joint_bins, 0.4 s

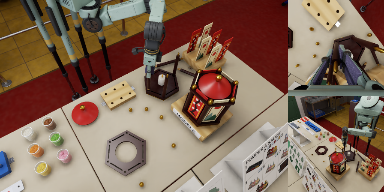R joints -38 108 74 96 68 103 93, 698 -120 170, -2 -2 -100, -39 92 -1, 16. Torso joints 583. Base. Camera 1018 -648 902, -30 46 -84, 82 57 2

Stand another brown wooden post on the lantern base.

126 124 132 134 132 123 126 0 128 128 128 128
